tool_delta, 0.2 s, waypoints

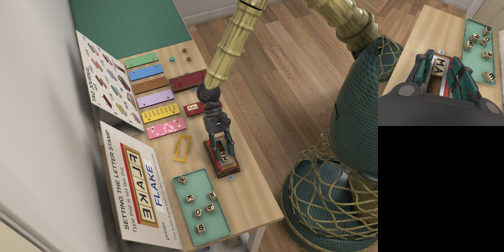R 64 1127 679, 22 73 -65, -95 0 -31, 42. Camera 1203, -5 81 58, 100 6 0

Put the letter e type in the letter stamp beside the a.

R503500497500500500500
